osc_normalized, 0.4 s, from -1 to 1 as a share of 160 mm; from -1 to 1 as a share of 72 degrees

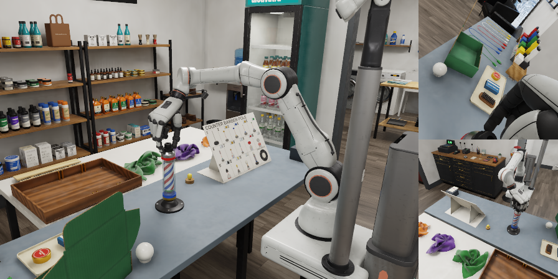R 649 168 271, 0 -1 -100, 0 100 -1, 26, tips 21 33 176, 22 100 178, 9 61 105, -14 57 94, -30 55 84. Base. Camera -293 992 714, 63 -71 -32, -75 -66 1

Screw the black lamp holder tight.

[-0.006, 0.002, 0.000, 0.002, 0.000, 0.230, 0.83, 0.007, 0.074, -0.012, 0.007, -0.072, -0.011, 0.001, -0.002, -0.015, 0.000, -0.001, -0.019, 0.001, 0.007, -0.012, 0.000, 0.000, 0.000]
